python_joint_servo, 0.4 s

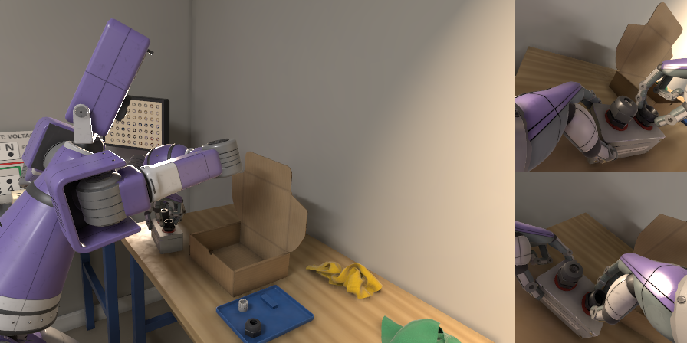R joints 128 2 -103 128 -119 97 -51, 347 81 95, 0 0 -100, 100 -2 0, 27, tips 15 24 124, 24 66 126, 6 67 125, -10 40 66. L joints 2 64 2 123 111 -35 6, 365 168 46, -17 -82 -54, -98 21 0, 70, tips 15 -5 125, 24 -90 126, 6 -90 125, -10 -42 56. Torso joints 410. Base. Camera -155 -968 626, 61 74 -29, 78 -62 6
right.servo_j([2.234, 0.031, -1.797, 2.239, -2.073, 1.697, -0.895])
right.gripper.move(0.027)
right.move_thumb(0.015, 0.024, 0.124)
right.move_index(0.024, 0.066, 0.126)
right.move_middle(0.006, 0.067, 0.125)
right.move_ring(-0.010, 0.040, 0.066)
left.servo_j([0.037, 1.121, 0.043, 2.155, 1.934, -0.612, 0.096])
left.gripper.move(0.070)
left.move_thumb(0.015, -0.005, 0.125)
left.move_index(0.024, -0.090, 0.126)
left.move_middle(0.006, -0.090, 0.125)
left.move_ring(-0.010, -0.042, 0.056)
torso.move(0.410)
base.move(0.000, 0.000, 0.000)

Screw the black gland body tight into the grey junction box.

right.servo_j([2.254, 0.101, -1.817, 2.296, -2.152, 1.575, -1.064])
right.gripper.move(0.010)
right.move_thumb(0.016, 0.037, 0.122)
right.move_index(0.023, 0.058, 0.124)
right.move_middle(0.006, 0.061, 0.124)
right.move_ring(-0.010, 0.041, 0.064)
left.servo_j([0.038, 1.123, 0.041, 2.156, 1.932, -0.609, 0.100])
left.gripper.move(0.056)
left.move_thumb(0.017, -0.036, 0.121)
left.move_index(0.023, -0.074, 0.125)
left.move_middle(0.006, -0.073, 0.123)
left.move_ring(-0.010, -0.041, 0.057)
